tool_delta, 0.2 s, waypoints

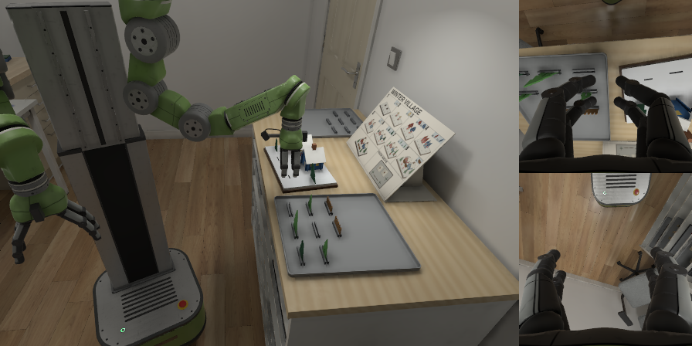R -433 517 467, 0 100 0, 89 0 46, 126, tips 18 -74 147, 18 74 147, -18 74 147, -18 -74 147. L 109 541 806, 3 100 -4, 0 4 100, 28, tips 19 22 146, 18 -22 146, -18 -21 146, -18 22 147. Base. Camera 1524, 1 57 82, 100 -3 0

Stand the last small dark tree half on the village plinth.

R500500500 L497472500500501518501t500499500i500500500m500500500r500500500 B500500500
